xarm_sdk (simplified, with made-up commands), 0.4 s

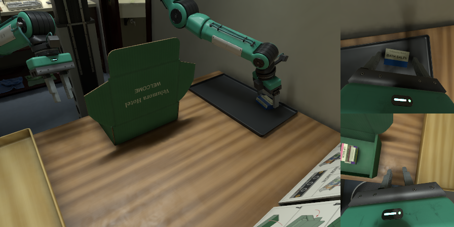R 456 -210 911, 47 0 -88, 31 -94 17, 30. L 714 503 799, 12 39 -92, 96 -29 0, 90. Base. Camera 1086 -279 1279, -64 48 -61, 58 81 4
right.set_servo_cartesian([455.8, -209.8, 911.0, 169.2, -26.0, 22.9])
right.set_gripper_position(235)
left.set_servo_cartesian([714.2, 502.9, 798.7, -179.9, -23.8, 73.1])
left.set_gripper_position(693)
base.move(0.0, 0.0, 0.0)

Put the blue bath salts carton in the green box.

right.set_servo_cartesian([455.9, -209.6, 910.9, 169.2, -26.0, 22.9])
left.set_servo_cartesian([714.2, 503.3, 782.3, -180.0, -23.8, 73.0])
base.move(0.1, -0.1, 0.0)
